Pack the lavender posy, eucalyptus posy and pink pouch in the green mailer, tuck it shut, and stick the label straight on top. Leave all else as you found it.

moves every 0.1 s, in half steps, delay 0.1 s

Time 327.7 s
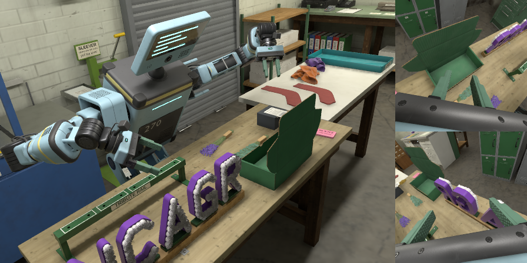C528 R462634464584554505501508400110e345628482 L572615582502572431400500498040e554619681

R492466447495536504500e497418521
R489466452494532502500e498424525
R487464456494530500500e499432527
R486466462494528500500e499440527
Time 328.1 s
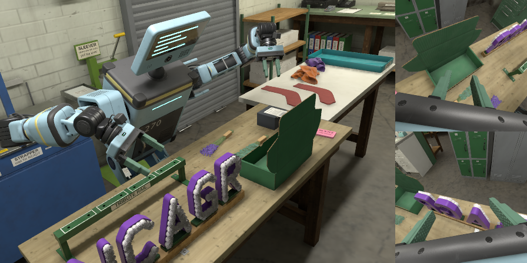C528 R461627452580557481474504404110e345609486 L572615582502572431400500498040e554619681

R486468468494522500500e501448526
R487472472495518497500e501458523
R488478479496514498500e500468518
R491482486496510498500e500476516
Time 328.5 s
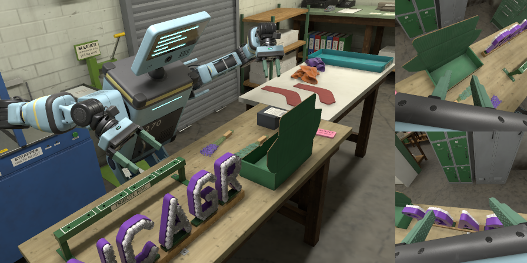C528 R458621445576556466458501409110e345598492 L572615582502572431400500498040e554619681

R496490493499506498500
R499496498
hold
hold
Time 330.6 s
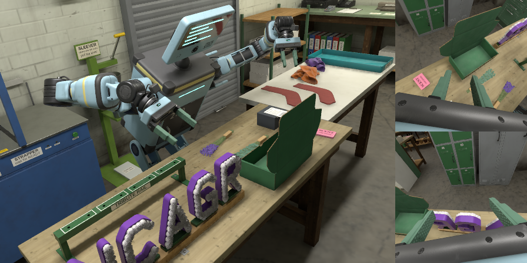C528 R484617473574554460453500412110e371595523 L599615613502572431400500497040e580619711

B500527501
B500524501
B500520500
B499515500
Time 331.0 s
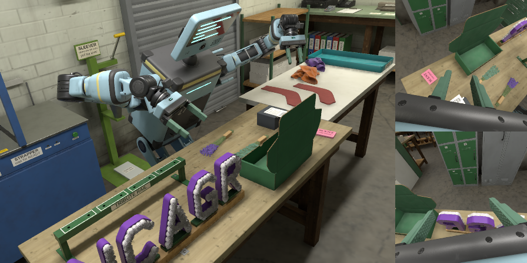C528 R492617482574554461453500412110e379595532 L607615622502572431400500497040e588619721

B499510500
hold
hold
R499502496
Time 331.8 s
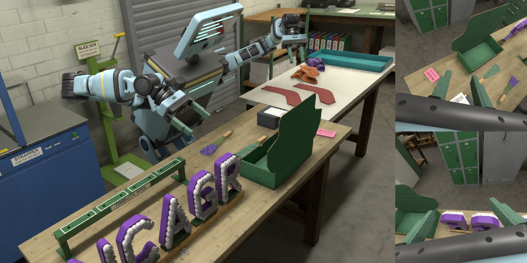C528 R494617484574554461453500412110e382595535 L609615625502572431400500497040e591619724

hold
R501500502
R507494515500498500500
R520484543500494500500
R538476580500488503500e516450523
R550476609501484504500e525430533
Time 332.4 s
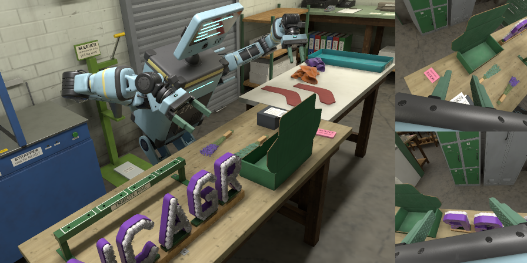C528 R496616489575554462455500411110e383593536 L609615625502573431400500497040e591619724

R553488625502484506500e531430537
R548504622503484510500e534438534
R535512598503486510500e530454527
R520512561502490506500e518474516
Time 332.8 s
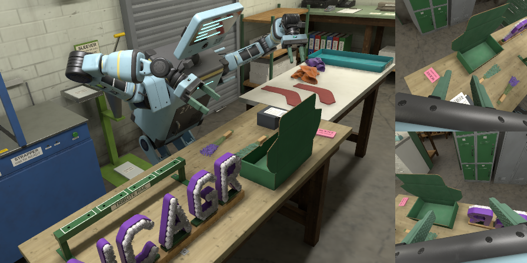C528 R507613514576559472465499406110e390578544 L609615625502573431400500497040e591619724

R506506526
hold
hold
hold
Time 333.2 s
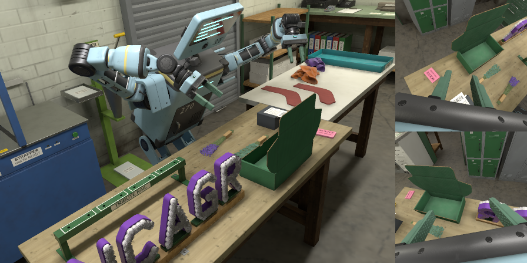C528 R510615522575561475469499405110e392574547 L609615625502572431400500497040e591619724

R481520490502500499494
R462542480500498497500
R444558471498496494500
R435568469499496493494
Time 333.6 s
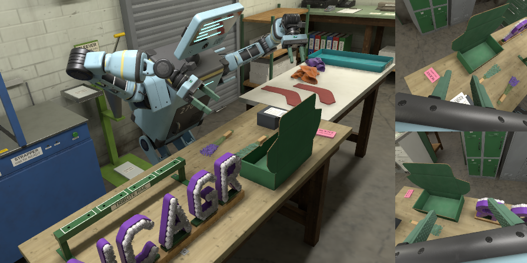C528 R506619520576560476470500405104e387579545 L609615625502572431400500497040e591619724

R436568470499496493500e433586498
R441566474498496494494e448550522
R441566474498498494500e460524539
R437568469499498496494e463524539
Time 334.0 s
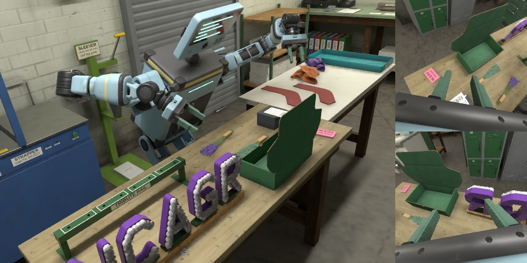C528 R492634514581555478474501403092e373596545 L609615625502572431400500497040e591619724

R433570467499498496500e462538532
R433572467498498494494e461552528
R440572475498494494500e464564522
R458570496499484496494e473570512
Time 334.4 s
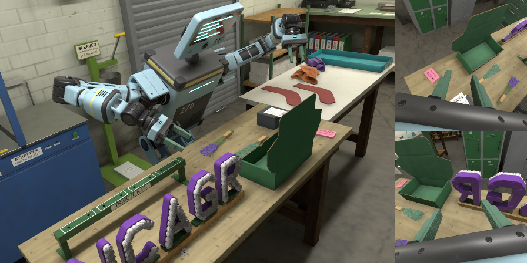C528 R478648507584550479476501403080e364605552 L609615625502572431400500497040e591619724

R484560518499474496500e483570499
R518534543499468496494
R546510561499464498500
R562498571500462500494
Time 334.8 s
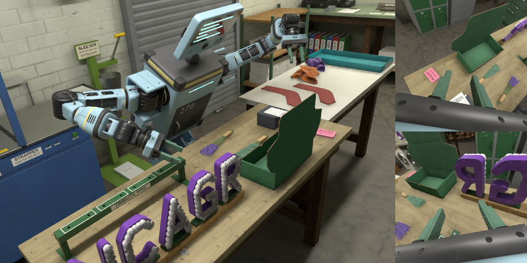C528 R475660511589546494493501400068e361620552 L609615625502572431400500497040e591620724

R567492574502462499500
R569488576502462499494
R566488575500462500500
R566488575500462500494
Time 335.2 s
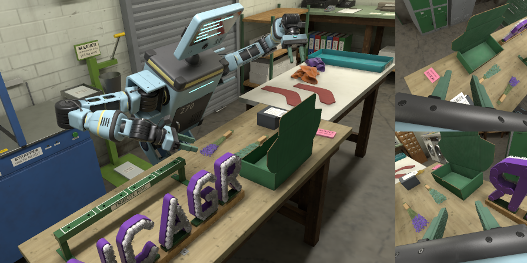C528 R489658527587545521522501403056e368624539 L609615625502573431400500497040e591620724

R566488575500464497500
R566490575500464497500
R564490577502462499500
R563494581498462501500e605538435
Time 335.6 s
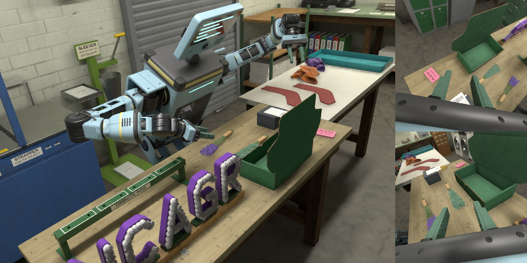C528 R503656544578544544549501413050e383632523 L609615625502573431400500497040e591620724

R559500586495466504500e610526444
R554508593492468506500e614520452
R547518596489470509500e623516462
R538528598486476512500e617506472
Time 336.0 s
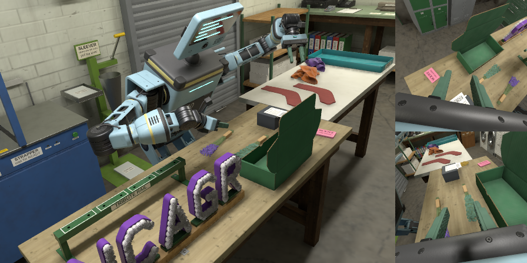C528 R516656563562548562571501429050e408639510 L609615625502573431400500497040e591619724

R525538599483482514500
R514548598479488518500
R507552596474492519500
R499556592473496520500
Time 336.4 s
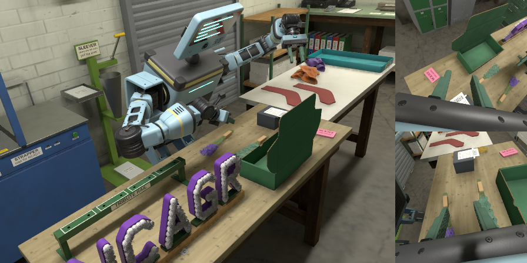C528 R522664585546562563581501441050e434639506 L609615625502573431400500497040e591619724

R495560590473498520500
R494560589473500520500
R493556582473500518500e637484555
R494544565479500515500e609486552
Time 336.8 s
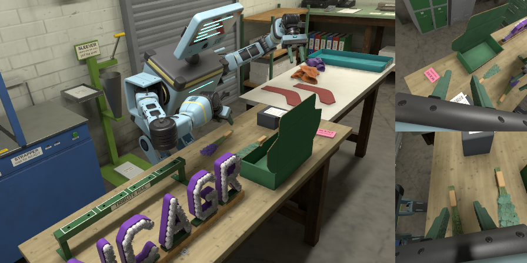C528 R522676603535578551582501443050e464635511 L609615625502573431400500497040e591619724

R496528542485500510500
R498514520
hold
hold
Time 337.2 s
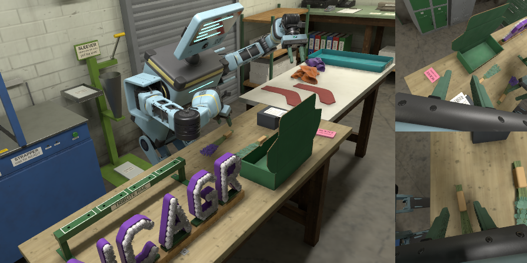C528 R521684615527588539582500443050e481633520 L609615625502572431400500497040e591619724

hold
R502518506
R507538512501502502500
R510550515
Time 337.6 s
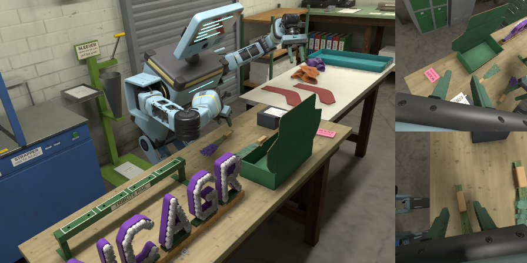C528 R521686615527588539582500443050e482635521 L609615625502572431400500497040e591619724

R510554515500502500500
R509548514e514530517
R506538510
R506530508
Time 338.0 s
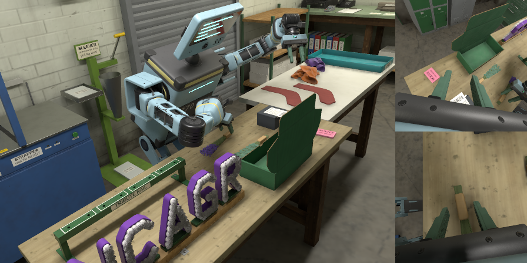C528 R523697619527588539581501442050e485643524 L609615625502573431400500497040e591619724

R505526506
R504514505
hold
hold
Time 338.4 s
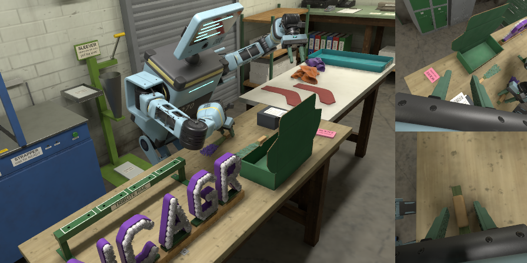C528 R524702620527588539581501442050e486647525 L609615625502572431400500497040e591619724

R499500498500500500497
hold
R500500500
R500500500500500500497
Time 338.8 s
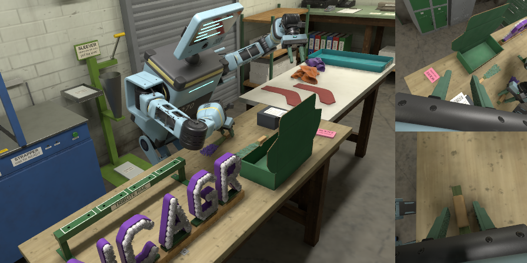C528 R524702620527588539581501442047e486647525 L609615625502572431400500497040e591619724

hold
R500500500500500500497
hold
R500500500500500500497
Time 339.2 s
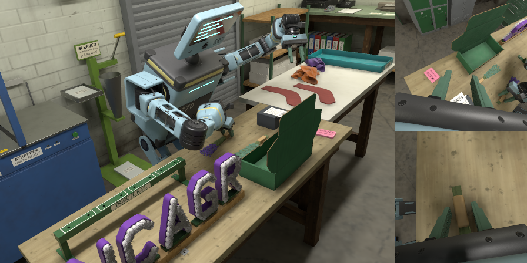C528 R524702620527588539581501442041e486647525 L609615625502572431400500497040e591619724

hold
R500500500500500500497
hold
R500500500500500500497
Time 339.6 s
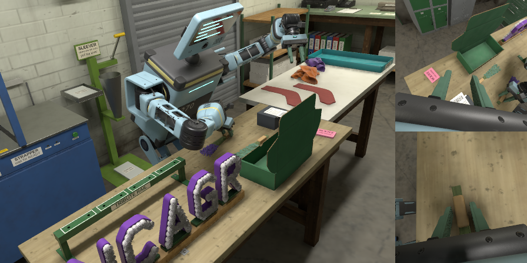C528 R524702620527588539581501442035e486647525 L609615625502572431400500497040e591619724

hold
R500500500500500500497
hold
R500500500500500500497
